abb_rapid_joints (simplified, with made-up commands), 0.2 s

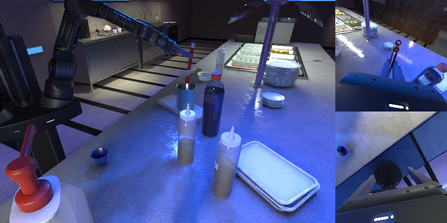R joints -64 -6 -40 114 -22 80 30, 379 -161 277, 0 0 -100, 0 -100 0, 110. L joints -1 0 -47 101 -89 11 79, 460 731 328, 53 71 -46, 80 -60 0, 12. Torso joints 595. Camera 1169 -56 577, -66 58 -49, 66 75 0
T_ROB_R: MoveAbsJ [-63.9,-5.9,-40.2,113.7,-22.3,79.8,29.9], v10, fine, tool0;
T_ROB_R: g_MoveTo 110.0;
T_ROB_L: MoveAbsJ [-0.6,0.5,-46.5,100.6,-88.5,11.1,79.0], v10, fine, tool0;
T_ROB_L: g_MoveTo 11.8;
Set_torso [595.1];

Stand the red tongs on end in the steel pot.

T_ROB_L: MoveAbsJ [2.6,4.7,-46.5,101.6,-108.7,7.8,102.0], v200, fine, tool0;
T_ROB_L: g_MoveTo 0.4;
